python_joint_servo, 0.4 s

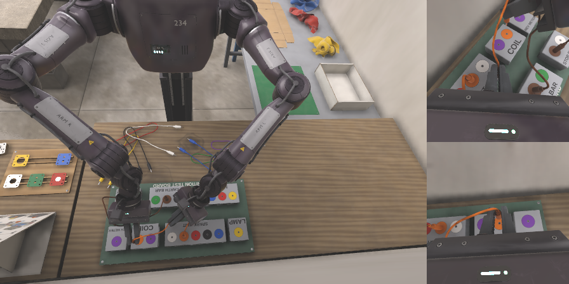R joints 91 31 -114 86 -39 -34 -42, 679 -134 974, 70 -1 -71, -2 -100 0, 11. L joints 79 28 -102 77 -27 5 -103, 633 -18 956, 34 -62 -71, -88 -48 0, 2. Torso joints 809. Base. Camera 769 37 1722, -49 12 -87, 9 99 9
right.servo_j([1.584, 0.534, -1.987, 1.500, -0.674, -0.594, -0.724])
right.gripper.move(0.011)
left.servo_j([1.385, 0.489, -1.786, 1.337, -0.468, 0.087, -1.790])
left.gripper.move(0.002)
torso.move(0.809)
base.move(0.000, 0.000, 0.000)

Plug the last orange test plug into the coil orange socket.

right.servo_j([1.581, 0.532, -1.989, 1.497, -0.671, -0.596, -0.726])
right.gripper.move(0.000)
left.servo_j([1.374, 0.486, -1.789, 1.330, -0.457, 0.082, -1.794])
left.gripper.move(0.000)
